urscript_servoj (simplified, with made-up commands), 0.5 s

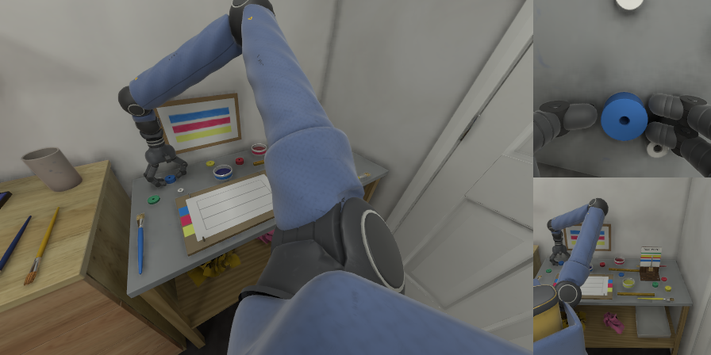R joints -46 137 29 101 -57 25 67, 769 -451 3, 0 1 -100, 33 95 1, 48, tips 0 -36 159, 15 35 160, -15 35 160. Torso joints 455. Base. Head -63 37. Camera 95 -84 505, 36 -71 -61, -89 -46 0
servoj([-0.8103, 2.3914, 0.5135, 1.7564, -1.0000, 0.4347, 1.1752])
rq_move(175)
set_thumb([0.000, -0.036, 0.159])
set_index([0.015, 0.035, 0.160])
set_middle([-0.015, 0.035, 0.160])
set_torso([0.455])
set_base([0.000, 0.000, 0.0000])
set_head([-1.0979, 0.6466])

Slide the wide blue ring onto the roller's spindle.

servoj([-0.8105, 2.3918, 0.5144, 1.7570, -0.9997, 0.4347, 1.1766])
rq_move(212)
set_thumb([0.000, -0.025, 0.159])
set_index([0.015, 0.024, 0.160])
set_middle([-0.015, 0.024, 0.160])
